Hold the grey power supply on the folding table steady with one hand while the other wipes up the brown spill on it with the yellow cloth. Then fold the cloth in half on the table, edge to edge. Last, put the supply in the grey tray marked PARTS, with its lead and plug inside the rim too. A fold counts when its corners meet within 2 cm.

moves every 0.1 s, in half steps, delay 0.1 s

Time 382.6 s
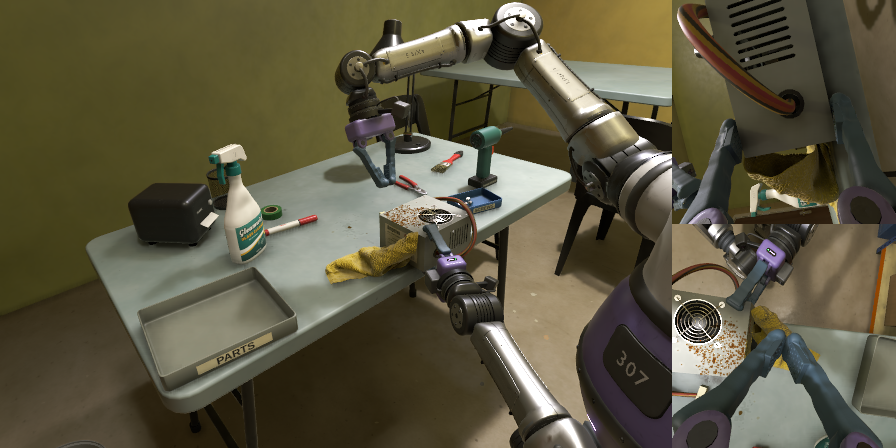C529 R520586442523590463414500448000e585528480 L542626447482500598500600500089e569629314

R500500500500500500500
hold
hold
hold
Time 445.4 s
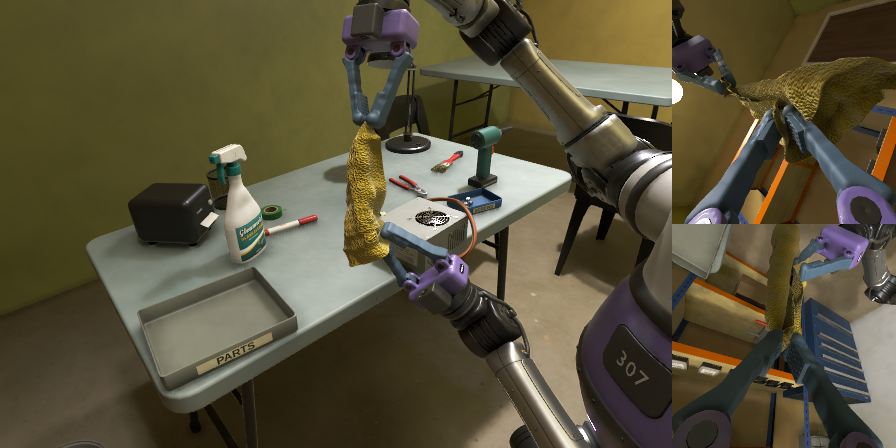C529 R508539385481589459585493447002e570521461 L511575381430431519436572528001e578641302

hold
hold
hold
hold
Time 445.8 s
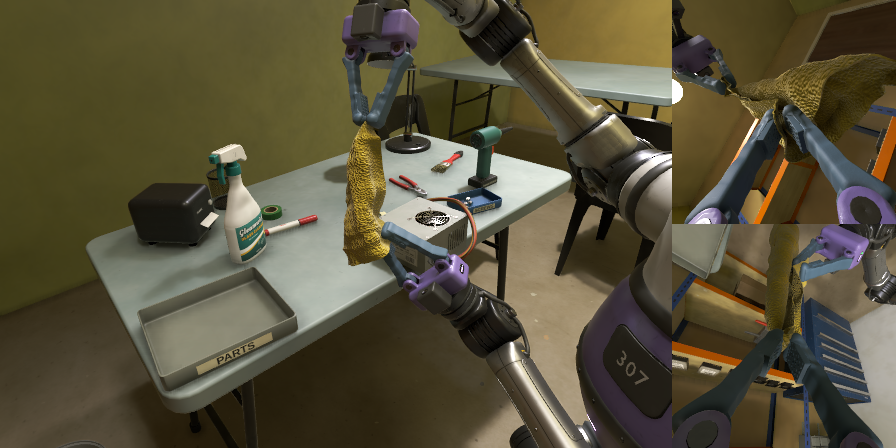C529 R508539385481589459585493447002e570521461 L511575381430431519436572528001e578641302

hold
hold
hold
hold
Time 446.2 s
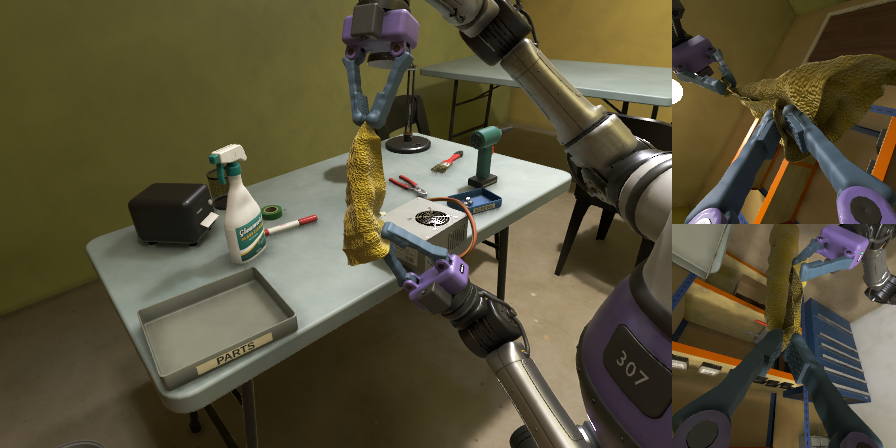C529 R508539385481589459585493447002e570521461 L511575382430431519436572528001e578641302

hold
hold
hold
hold
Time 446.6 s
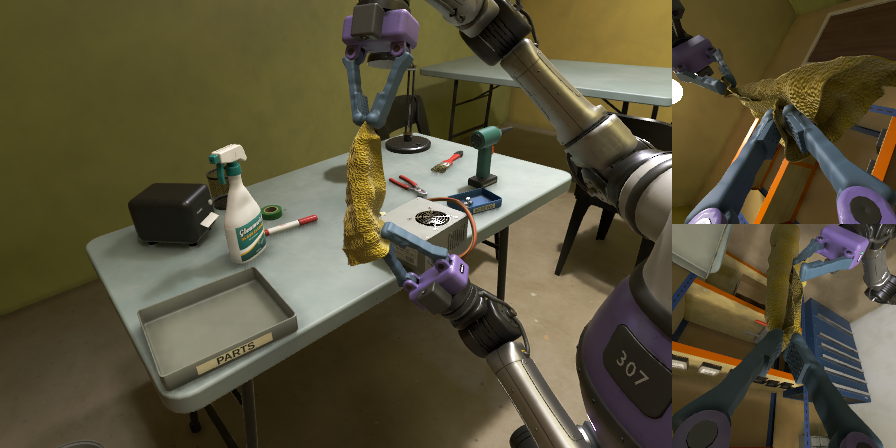C529 R508539385481589459585493447002e570521461 L511575382430431519436572528001e578641302

hold
hold
hold
hold
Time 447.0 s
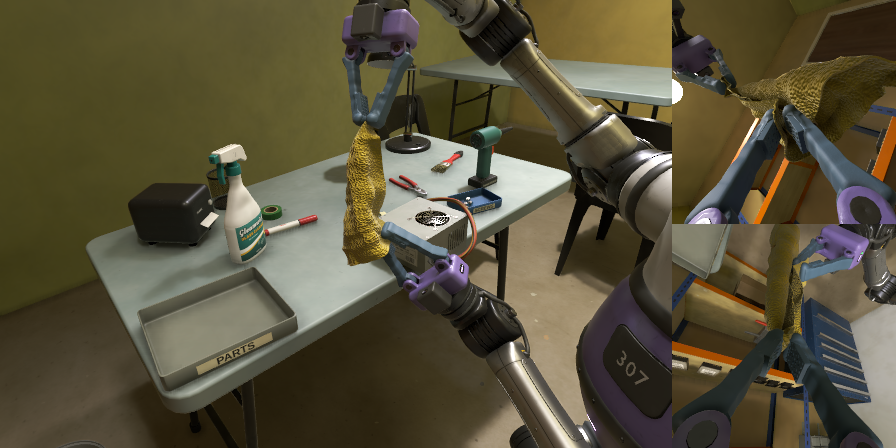C529 R508539385481589459585493447002e570521461 L511575382430431519436572528001e578641302

hold
hold
hold
R497500508500498500500 L499500506504504496500e496496502
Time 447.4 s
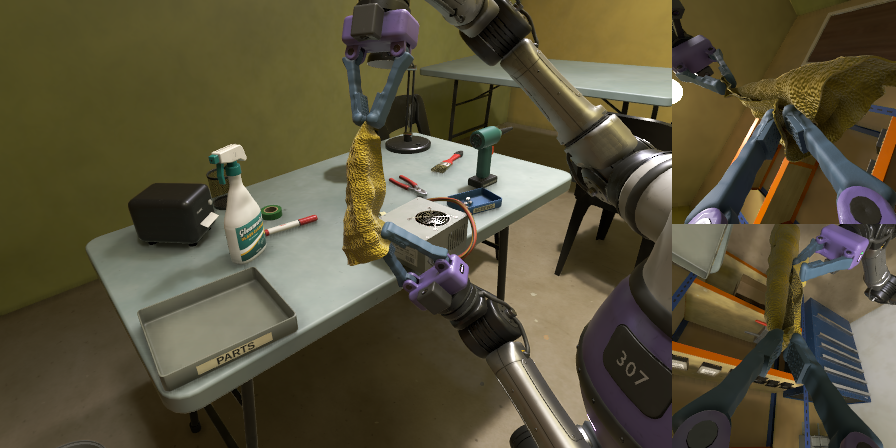C529 R508539385481589459585493447002e570521461 L511575382430431519436572528001e578641302

R490500521 L499500512505508489500e492492505
R482502542500496502500 L498498522508514483500e485486508
R476506559502494502500 L495498531514518477500e475478511
R474508565502494500500 L494498537515520472500e469470511
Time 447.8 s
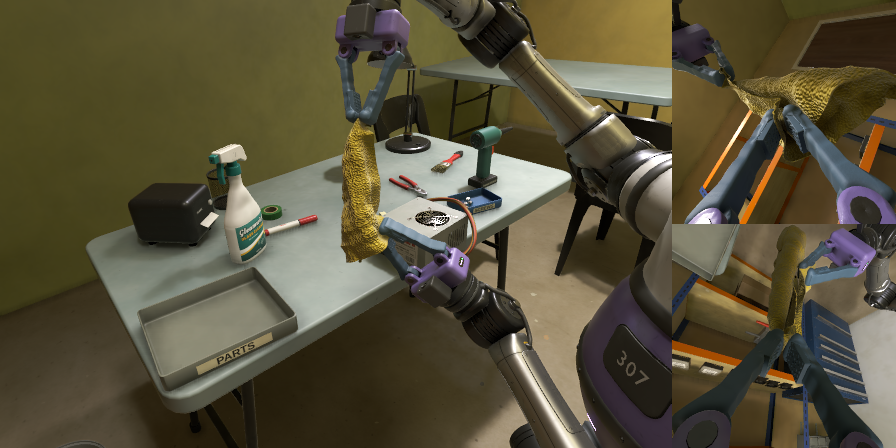C529 R506539392481589458586494449002e570523463 L510575385426436520446575537001e576639302

R474508563502494500500 L496498537515522472500e477474514
R474508563502494502500 L498498536515522472500e479474514
R474512563502494502500 L496498537515522472500e473468511
R474514563500494500500 L496498537513522473500e467460507
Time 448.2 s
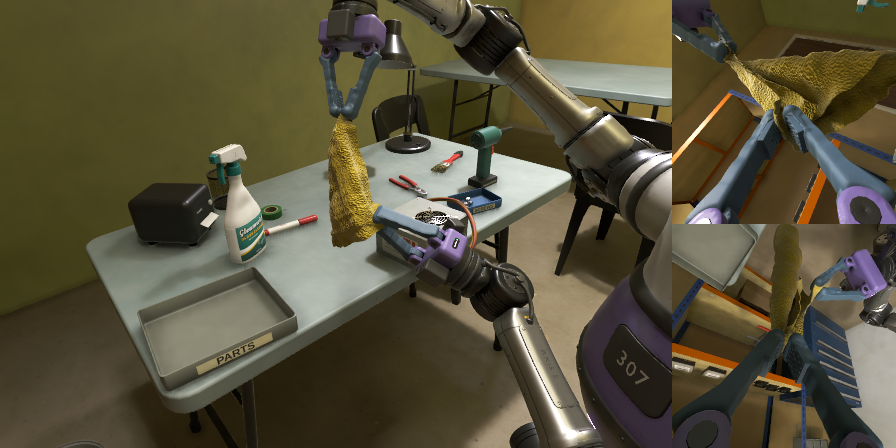C529 R501541404483589459588495453002e570527467 L510575392418448526466579551001e571633306

R474516561500494500500 L496498537513522473500e466458505
R476518561502494502500 L495498535515520472500e466454505
R478518559502494502500 L495500535515520472500e466452503
R478520559502494502500 L495498535513522473500e468450501
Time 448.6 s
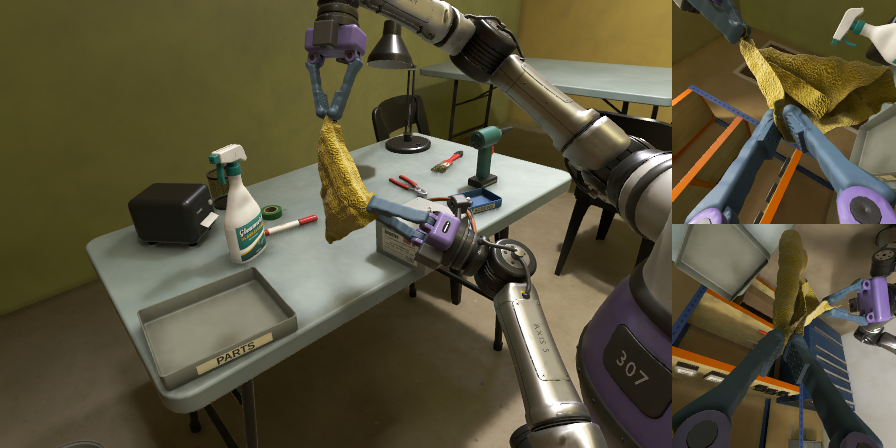C529 R494545419484590458591496458002e569531470 L508574401413464535495576565001e563624307

R478522557502494500500 L496498537514522475500e472448501
R478522557502494500500 L498498536515522472500e474446503
R480526556502494502500 L497498534515520472500e482462506
R481528554500494502500 L495498535513520473500e493482513
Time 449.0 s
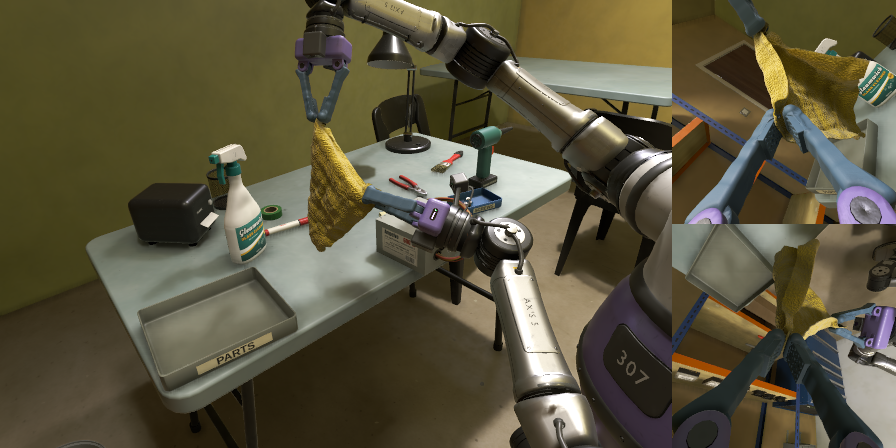C529 R490550432486590459593497462002e567534472 L508574409414477546521566572001e557613308

R481528554500494500500 L496498537516522474500e491476509
R481528552502494500500 L498498536516522474500e488470505
R483530550502494502500 L497498534513522473500e493478509
R485532548502494502500 L498498536515522472500e497488512
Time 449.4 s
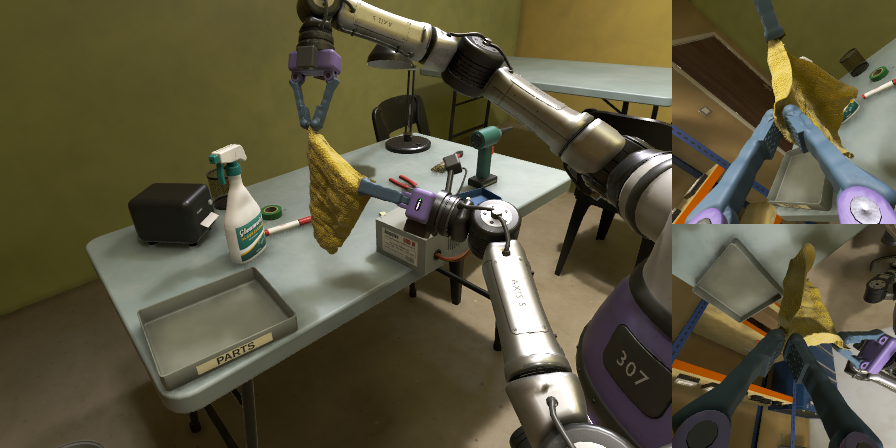C529 R486555443488590458594497466002e565538473 L507573416418487556542554573001e555607310

R487532548502494502500 L498498536515522472500e499492514
R486534546502494502500e494506501 L497498534516520474500
R488534545502494502500 L497496534516520474500
R488532543502494502500 L497498534516522474500e495478509
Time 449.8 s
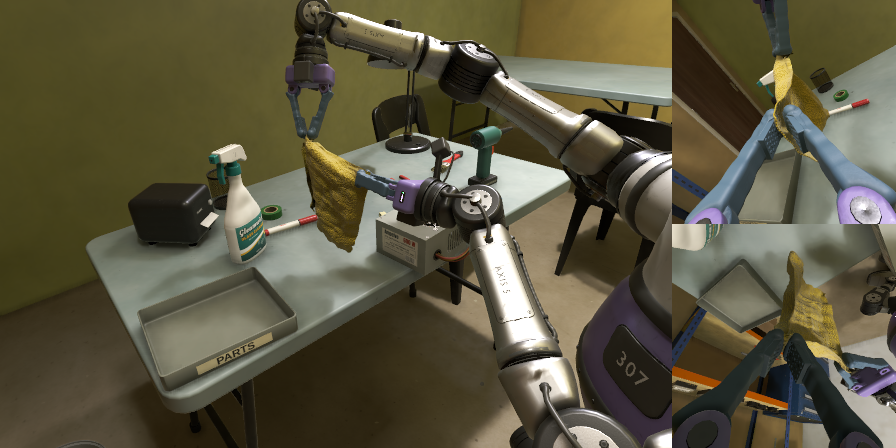C529 R482563454489590459596499471002e564542474 L506573425428497569565531569001e555605313

R490536543500494500500 L498498536514522475500e488462503
R492536541500494500500 L498498536513522473500e490466505
R494534537502494502500 L497498534514520475500e495474511
R495526527 L498498524512516481500e499486508
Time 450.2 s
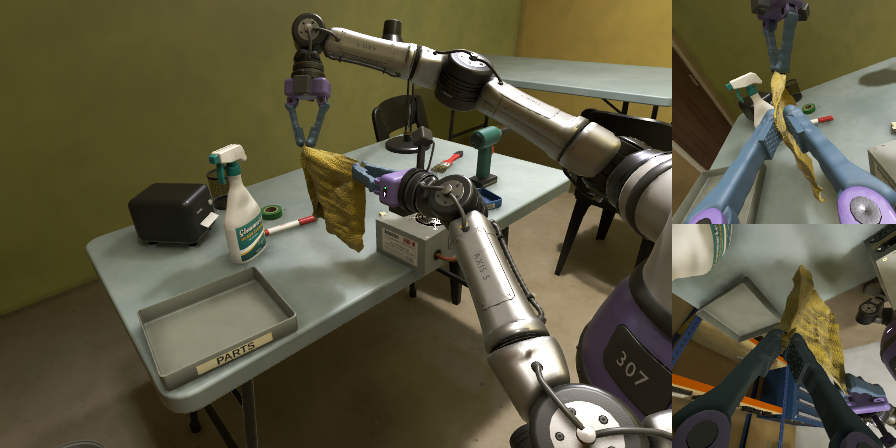C529 R481570463490590458597499475002e562545474 L506572432438502579578512561001e553599315

R496516519502496500500 L499498514507510487500
R499508508 L501500506503504494500
R500502502500500500500 L500500502
hold
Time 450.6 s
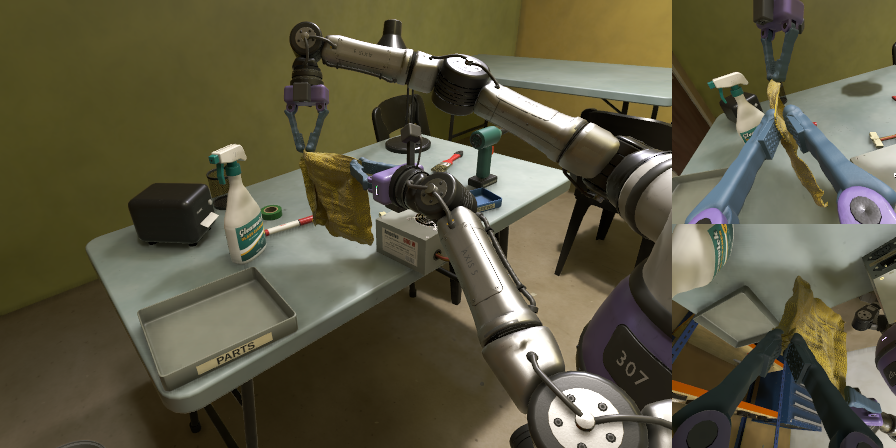C529 R480574467491591459598500478002e560547473 L505572436445503584584500555001e553597316

hold
hold
hold
hold
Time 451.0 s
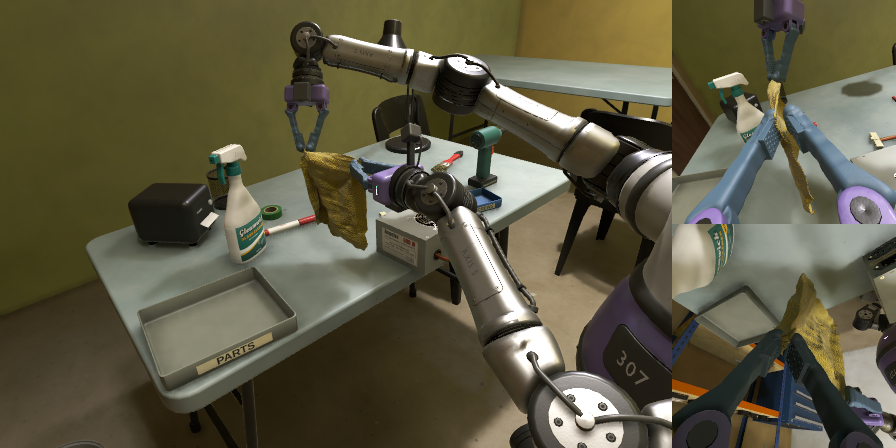C529 R480574467491591459598500478002e560547474 L505572436445503584584500555001e553597317

hold
hold
hold
hold
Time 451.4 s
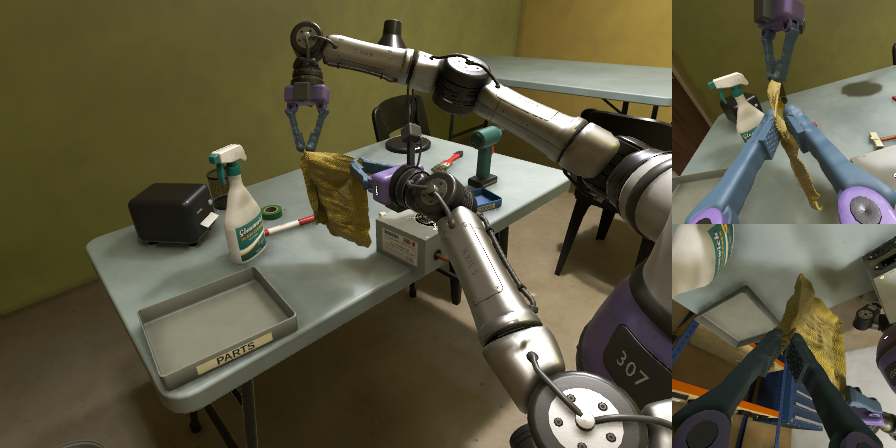C529 R480574467491591459598500478002e560547474 L505572436445503584584500555001e553597317

hold
hold
hold
hold
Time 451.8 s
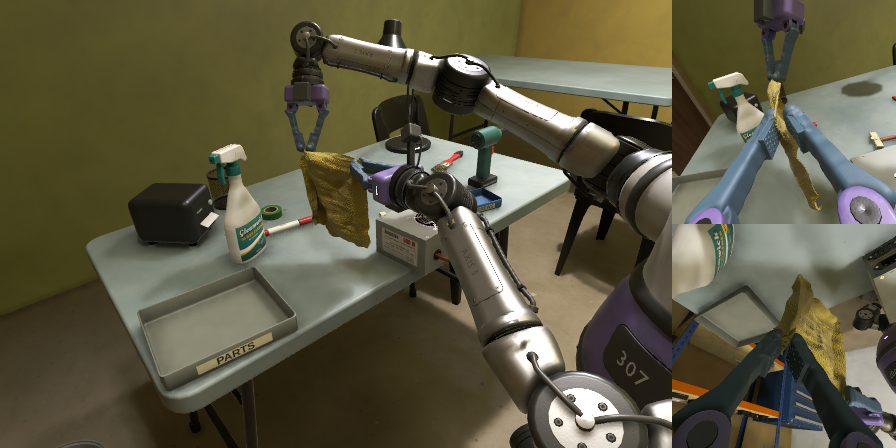C529 R480574467491591459598500478002e560547474 L505572436445503584584500555001e553597317

hold
hold
hold
hold
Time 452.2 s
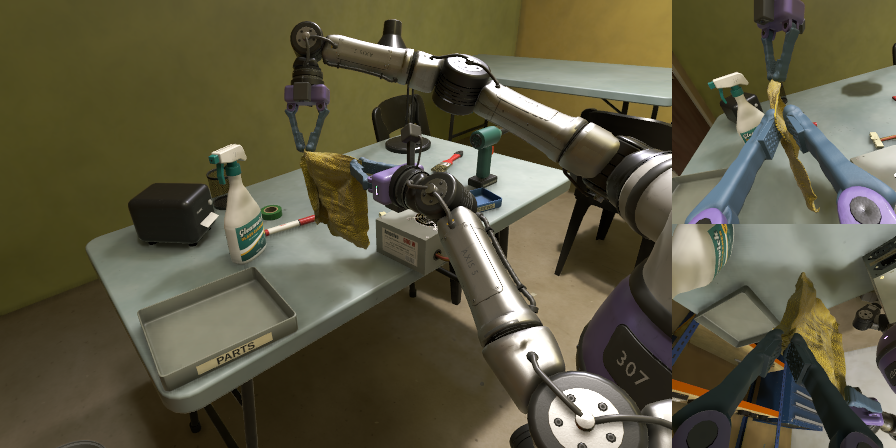C529 R480574467491591459598500478002e560547474 L505572436445503584584500555001e553597317

hold
hold
hold
hold
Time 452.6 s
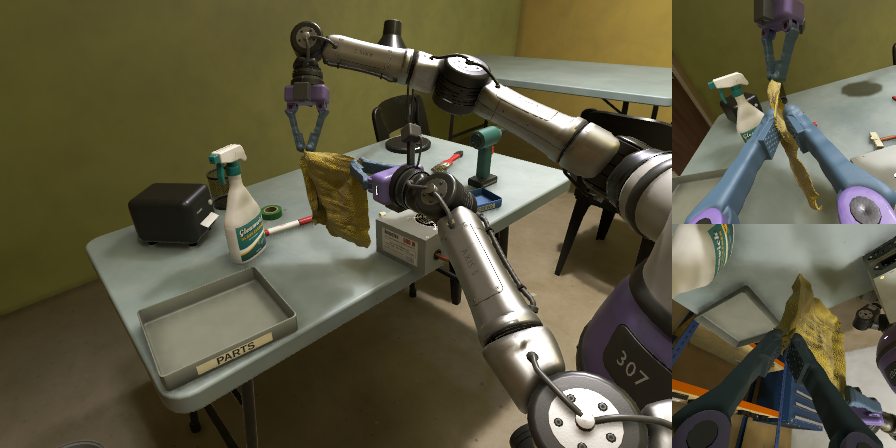C529 R480574467491591459598500478002e560547474 L505572436445503584584500555001e553597317

hold
hold
hold
hold
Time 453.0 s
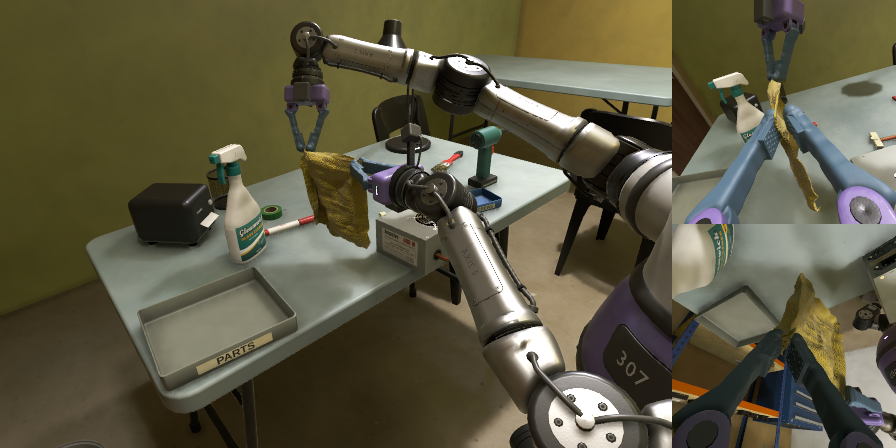C529 R480574467491591459598500478002e560547474 L505572436445503584584500555001e553597317

hold
hold
hold
hold
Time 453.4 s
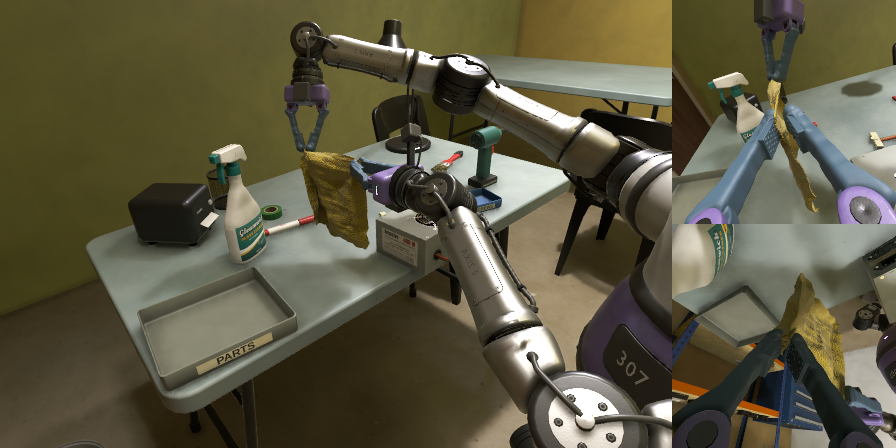C529 R480574467491591459598500478002e560547474 L505572436445503584584500555001e553597317

hold
hold
hold
hold
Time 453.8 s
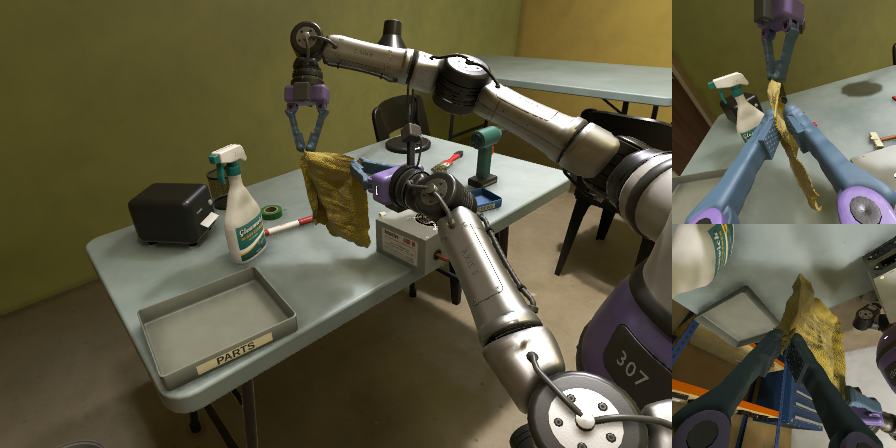C529 R480574467491591459598500478002e560547474 L505572436445503584584500555001e553597317

hold
hold
hold
hold
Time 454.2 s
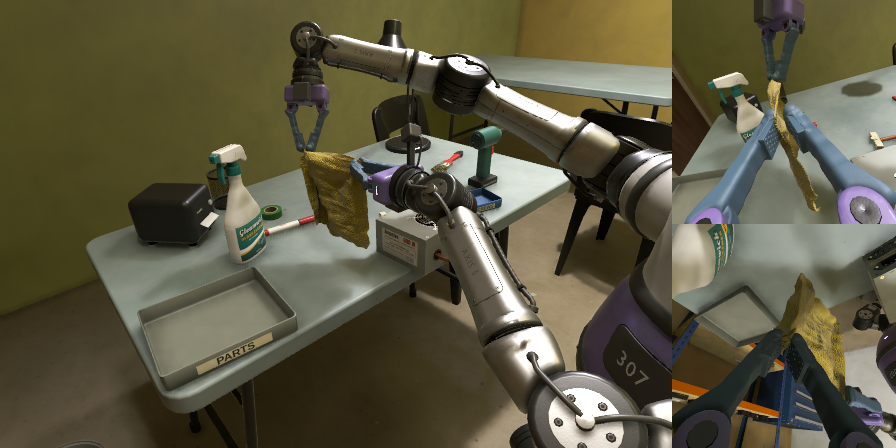C529 R480574467491591459598500478002e560547474 L505572436445503584584500555001e553597317

hold
hold
hold
hold
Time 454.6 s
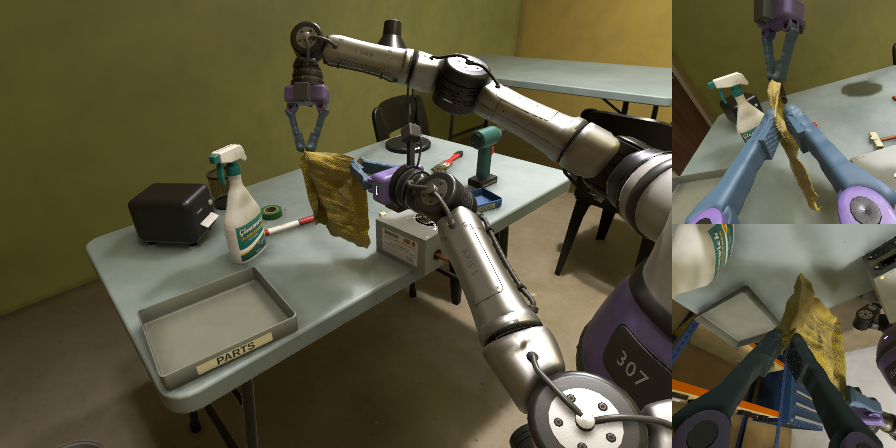C529 R480574467491591459598500478002e560547474 L505572436445503584584500555001e553597317

hold
hold
hold
hold
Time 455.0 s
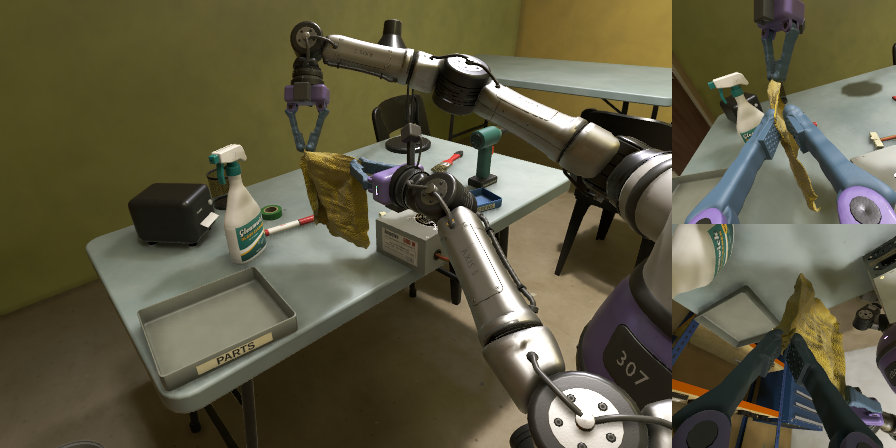C529 R480574467491591459598500478002e560547474 L505572436445503584584500555001e553597317

hold
hold
hold
hold
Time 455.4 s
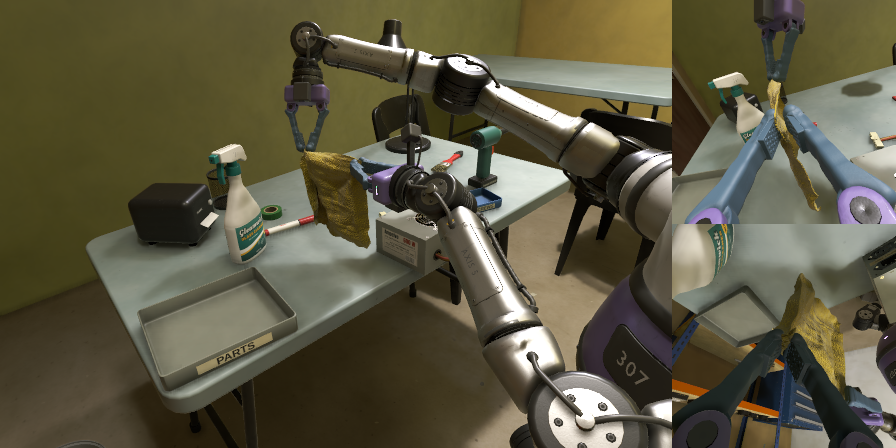C529 R480574467491591459598500478002e560547474 L505572436445503584584500555001e553597317

hold
hold
hold
R485508489501498510500 L485508487
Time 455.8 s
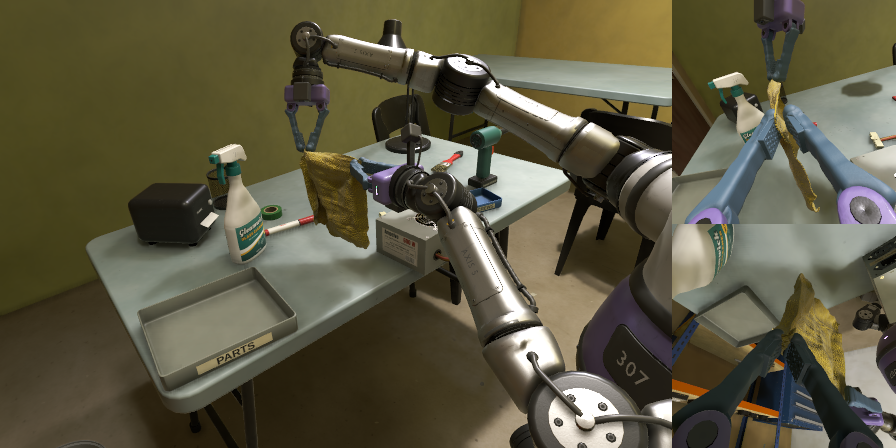C529 R480574467491591459598500478002e560547474 L505572436445503584584500555001e553597317

R470516479502496518500 L469516475498498498500
R461520472502496522500 L461522470498496498500
R457522470501496526500 L461522470498496498500
R455522470501496528500 L461522468498496498500
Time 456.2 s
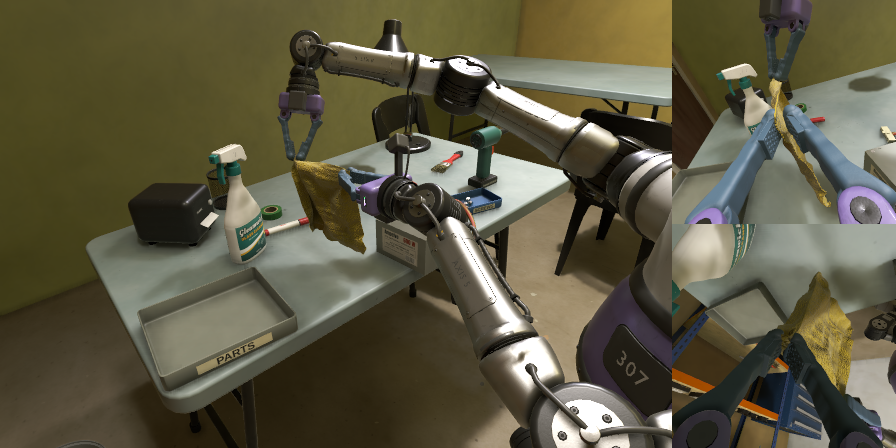C529 R475577463482590460597511480002e561548475 L500575432444505583583500556001e552597313

R457522470501496528500e511504513 L461522468498496498500
R457522470501496528500e509500509 L461522468498496500500
R457520470501496528500e505500506 L461522470498496500500
R457520470503496528500e500504504 L459522470498496498500
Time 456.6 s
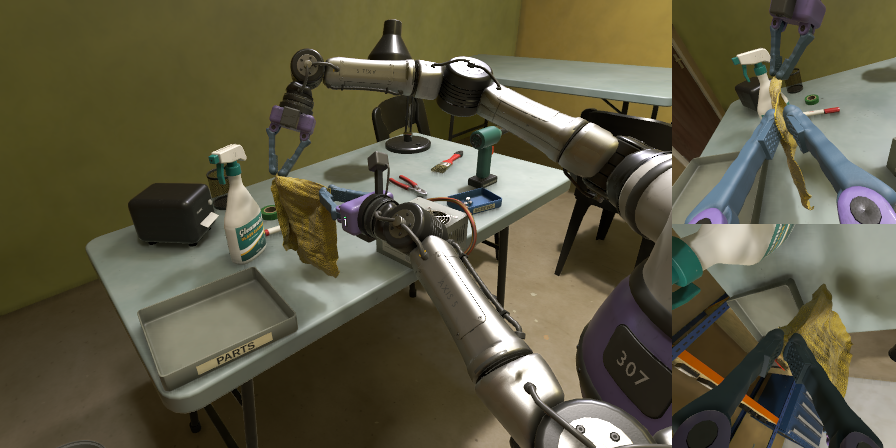C529 R464583455464584459593533484002e563549478 L490581425441506581581500559001e551597308

R459522472503496526500e500504502 L461522470498496498500
R466524479502496524500e500502502 L471524475
R478524486502496520500e505500506 L482528486
R500526504505496510500e511496509 L502530500500502498500
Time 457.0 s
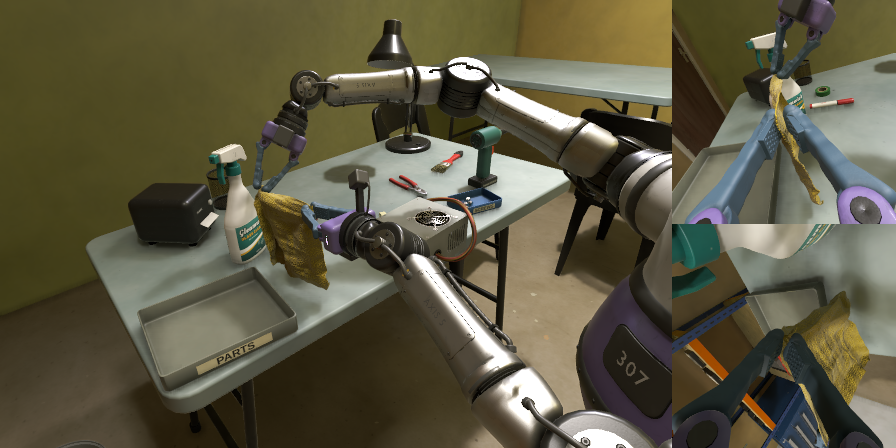C529 R456588449450577459586549488002e563550478 L482586419440508579580500561001e551596305

R518526518506498499500 L520526514500504498500
R526526523506498495500 L528526521500506500500
R526528523508498495500 L530528521498506500500
R529532525508496495500 L530530521498506498500
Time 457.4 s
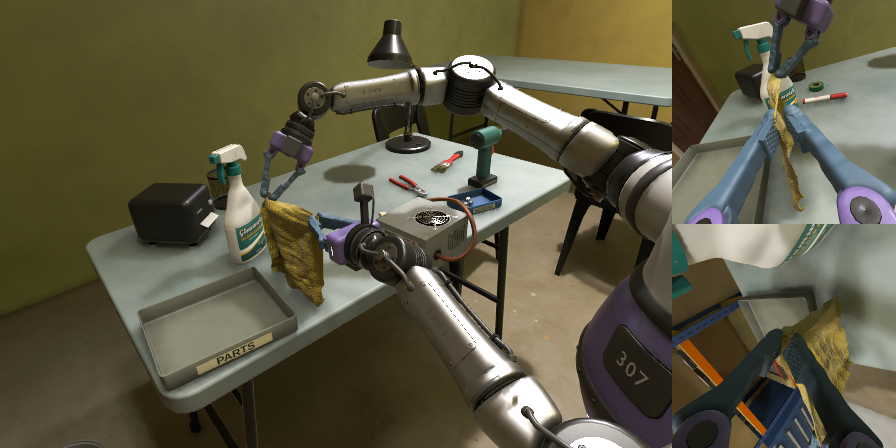C529 R460594452451578461586550492002e566549481 L486592422442509581581500558001e552600305

R531532525506496497500 L532534523498508498500
R531534527506496497500 L533536525496508498500
R531536527508496495500 L533534525496508498500
R531538527508496495500 L535536525496508496500e507516511
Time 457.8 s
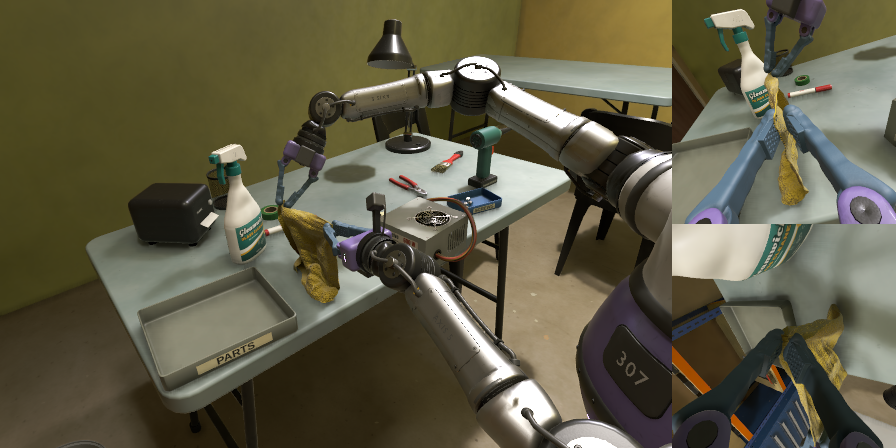C529 R465600457453580463587549496002e571551485 L491598426446511583584500554001e553603307

R529538525506498495500 L533536525496508496500
R529536525506498495500 L530536523496508498500
R529536525506498495500 L530538521496506498500
R529538525506498495500 L530538521496506496500
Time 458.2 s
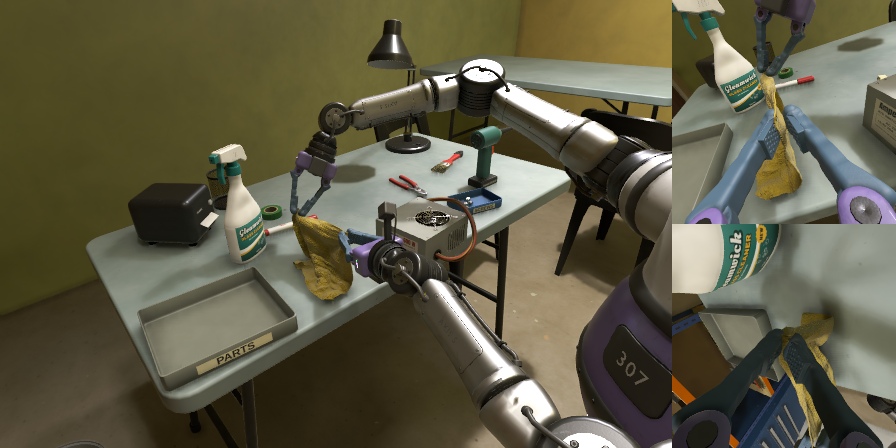C529 R472609462457584466589546501002e575553489 L499607432451515586587500549001e554605310

R529540525507498493500 L530538523496506498500
R529538525507498493500 L530538521496506498500
R529538525506498495500 L528538521496506498500
R528536523506498495500 L528536521496506496500
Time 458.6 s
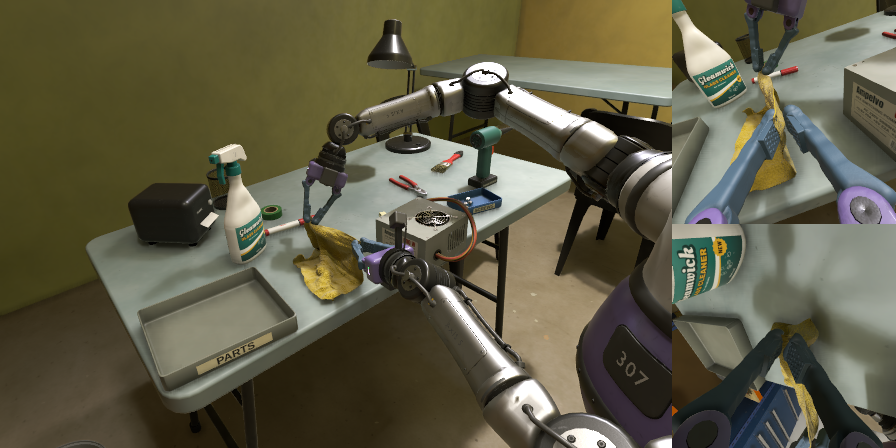C529 R479618467461587469590543505002e578555492 L505616437455518588589500545001e556608312

R524534522506498495500e513516513 L526532517496506498500
R516520515 L515520509498504498500
R505506506502500498500 L506506503
R500500502
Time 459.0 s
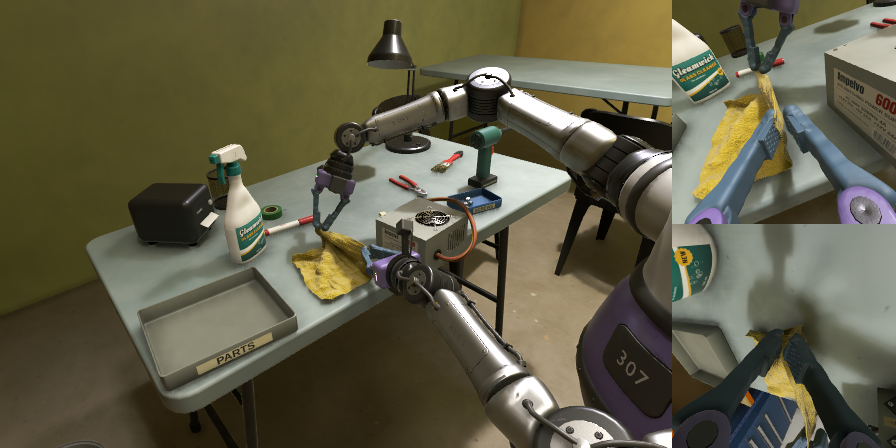C529 R483623471463588471591541506002e581558495 L509621440458521589590499543001e557609315

hold
hold
hold
hold
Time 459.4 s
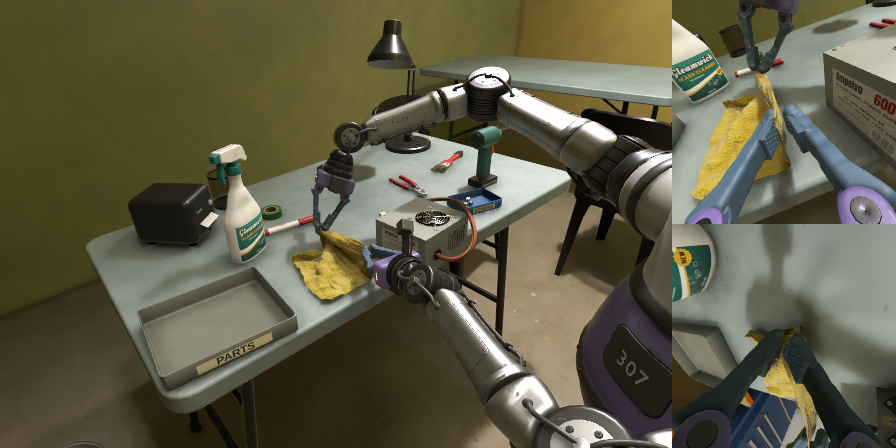C529 R483623471463588471591540507002e581558495 L509621440459521589591499542001e557609315

hold
hold
hold
hold
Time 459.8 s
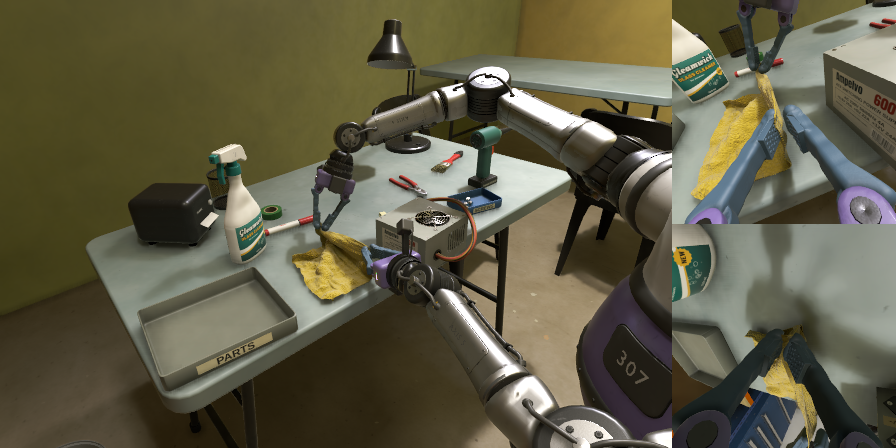C529 R483623471463588471591540507002e581558495 L509621440459521589591499542001e557609315

hold
hold
hold
hold
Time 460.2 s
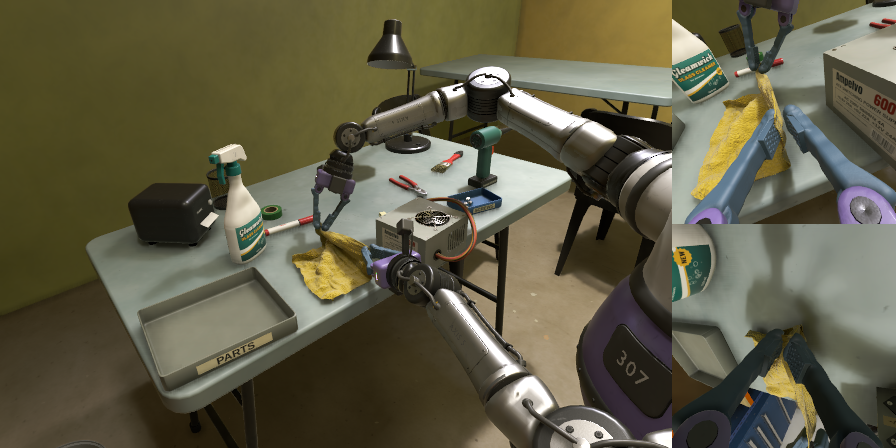C529 R483623471463588471591540507002e581558495 L509621440459521589591499542001e557609315

hold
hold
hold
hold
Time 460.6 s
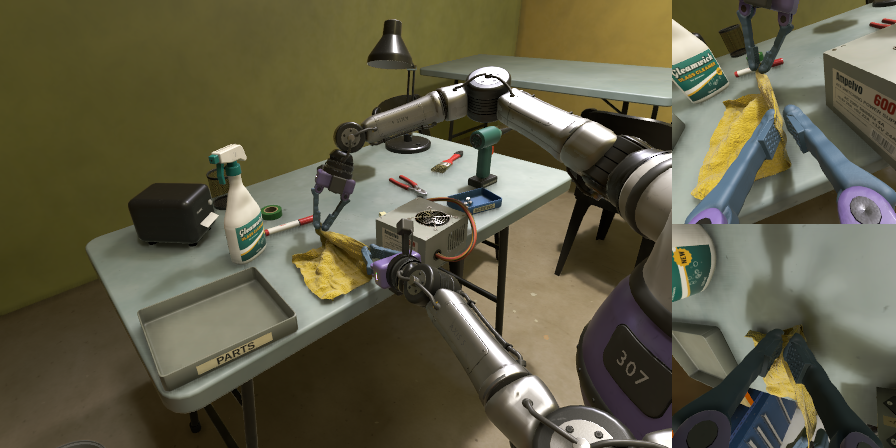C529 R483623471463588471591540507002e581558495 L509621440459521589591499542001e557609315

hold
hold
hold
hold
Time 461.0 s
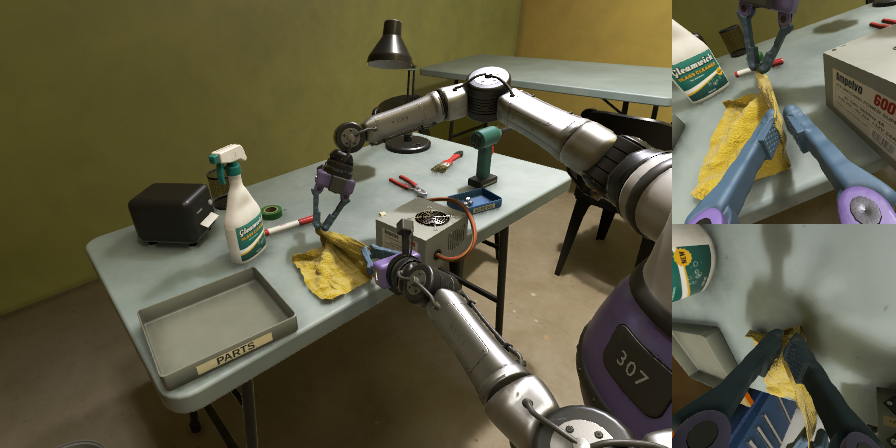C529 R483623471463588471591540507002e581558495 L509621440459521589591499542001e557609315

hold
hold
hold
hold
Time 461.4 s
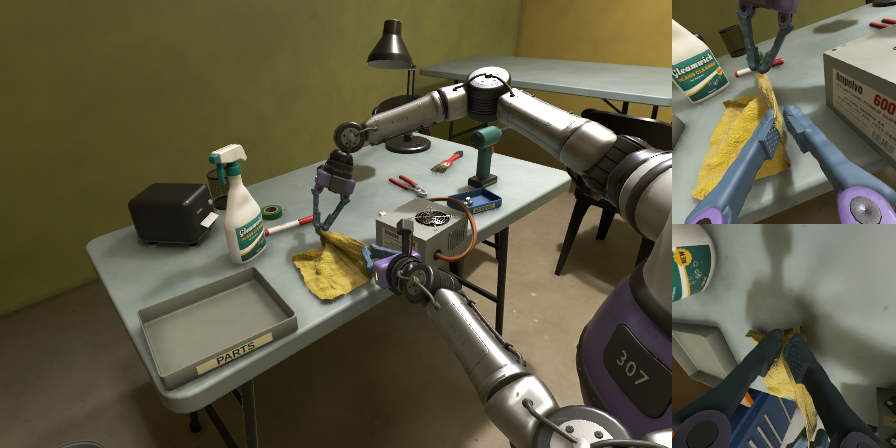C529 R483623471463588471591540507002e581558495 L509621440459521589591499542001e557609315

hold
hold
hold
hold
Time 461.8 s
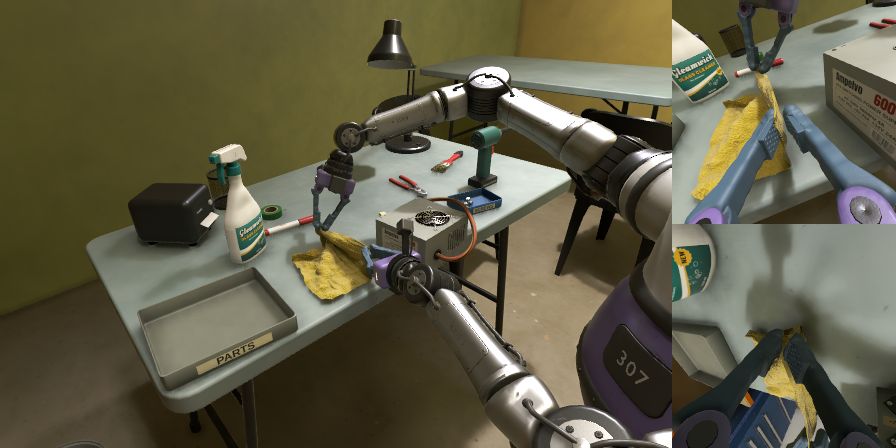C529 R483623471463588471591540507002e581558495 L509621440459521589591499542001e557609315

hold
hold
hold
hold
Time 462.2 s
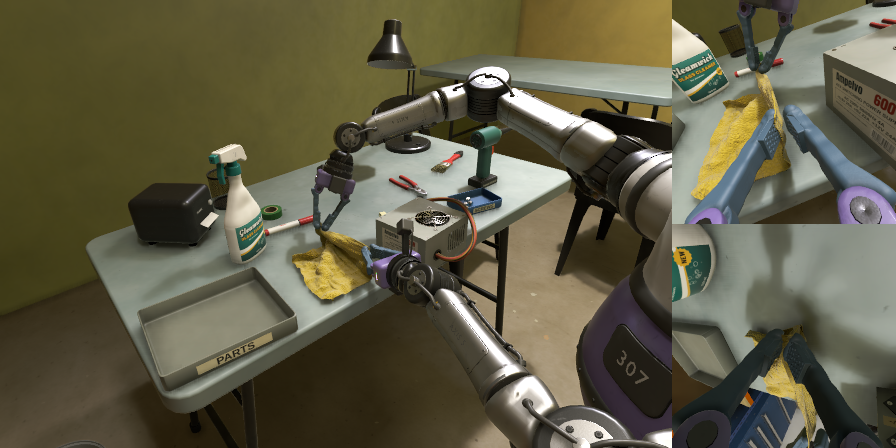C529 R483623471463588471591540507002e581558495 L509621440459521589591499542001e557609315

hold
hold
hold
hold
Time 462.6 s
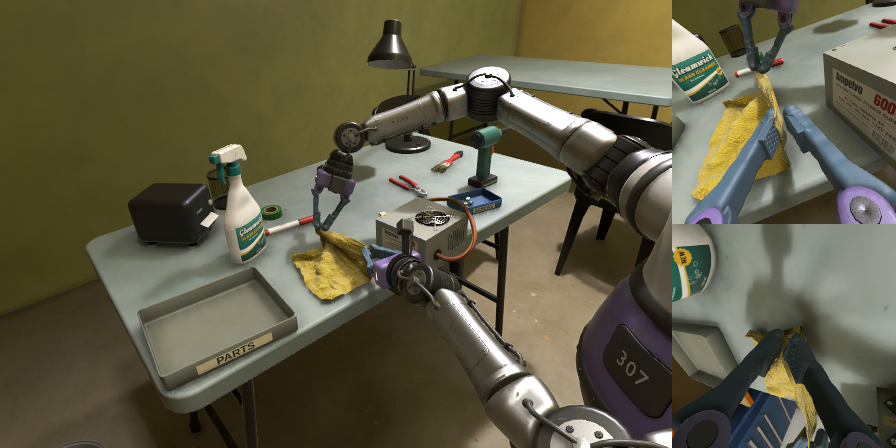C529 R483623471463588471591540507002e581558495 L509621440459521589591499542001e557609315

hold
hold
hold
hold
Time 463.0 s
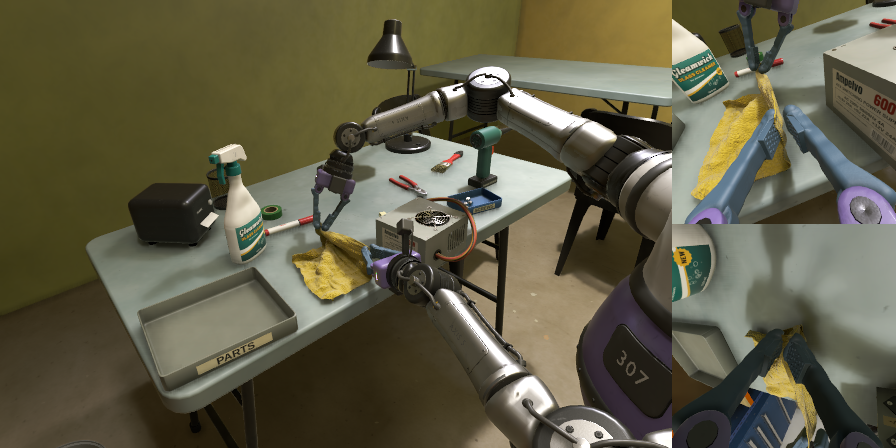C529 R483623471463588471591540507002e581558495 L509621440459521589591499542001e557609315

hold
hold
hold
hold
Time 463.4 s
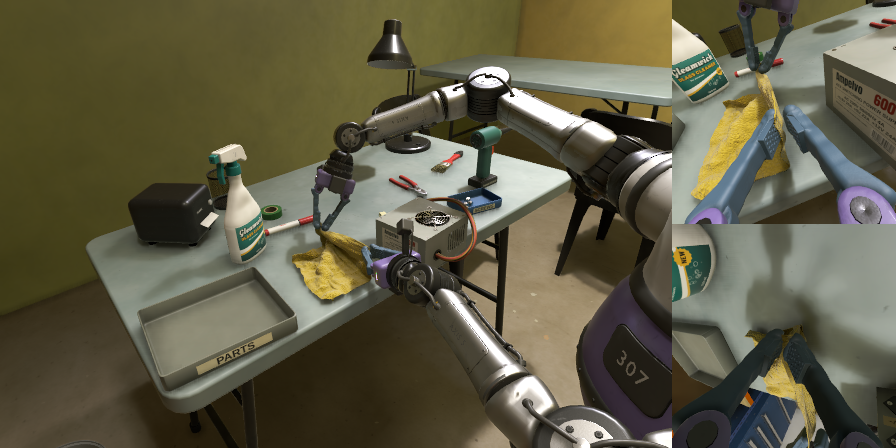C529 R483623471463588471591540507002e581558495 L509621440459521589591499542001e557609315

hold
hold
hold
hold
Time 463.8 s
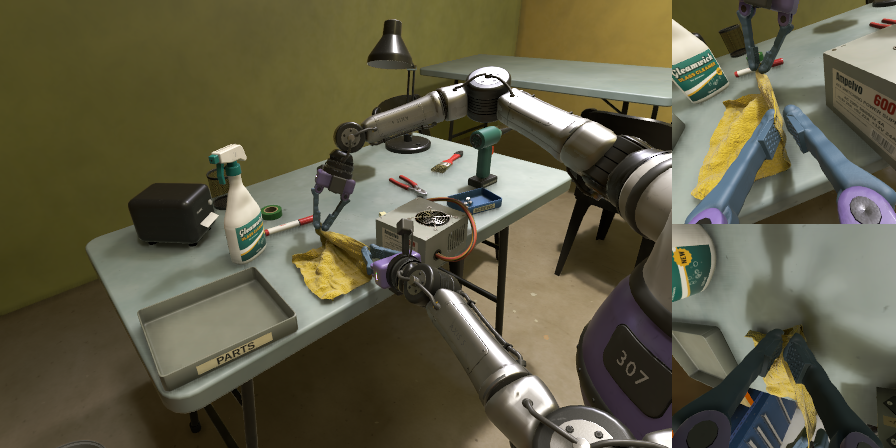C529 R483623471463588471591540507002e581558495 L509621440459521589591499542001e557609315

hold
hold
hold
hold
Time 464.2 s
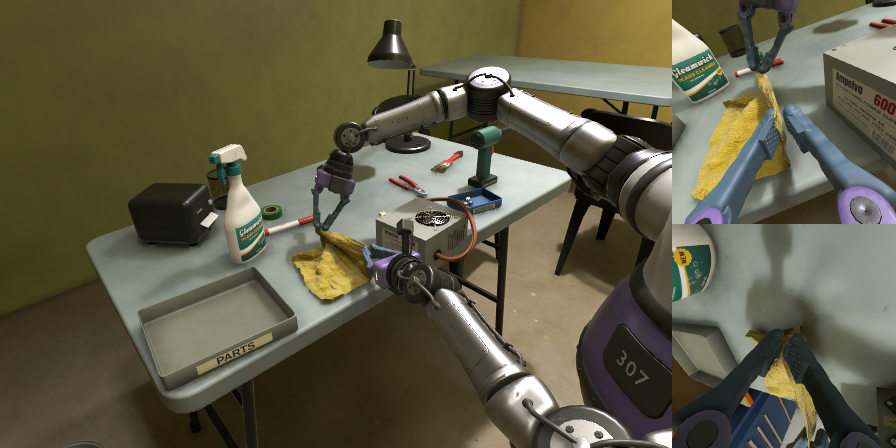C529 R483623471463588471591540507002e581558495 L509621440459521589591499542001e557609315

hold
hold
hold
hold
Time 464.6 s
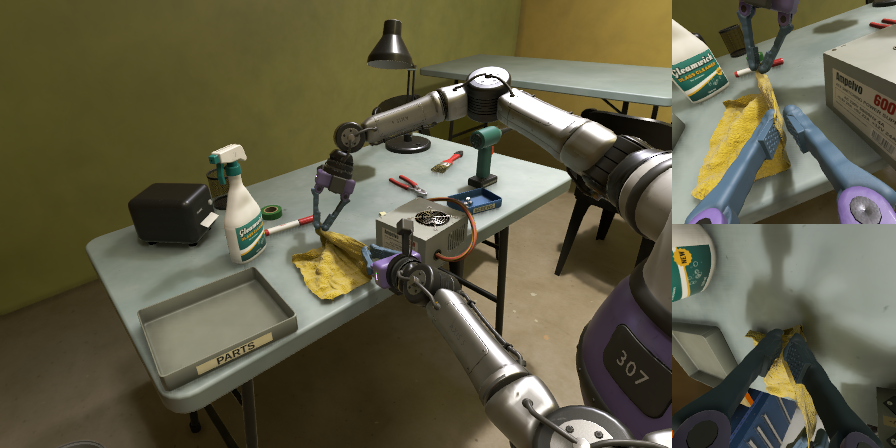C529 R483623471463588471591540507002e581558495 L509621440459521589591499542001e557609315

hold
hold
hold
hold
